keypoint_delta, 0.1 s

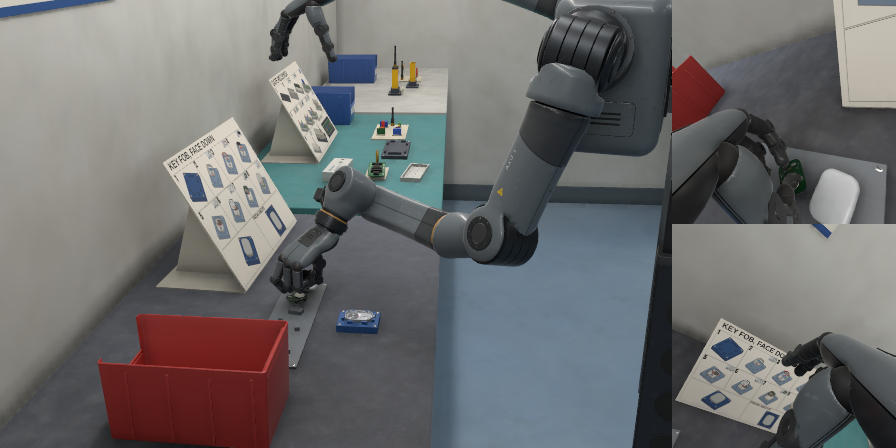R -66 191 1483, 0 100 0, -91 0 41, 96, tips 17 -13 122, 29 106 124, 6 107 125, -18 107 121. L -84 619 1336, -3 100 9, 80 -3 60, 9, tips 17 -27 107, 25 -63 109, 6 -44 74, -13 -40 66. Camera 1446, -1 34 94, 100 2 0

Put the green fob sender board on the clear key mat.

R500500500 L500501500497500497504500503t500499500i500499500m500500501r500500501
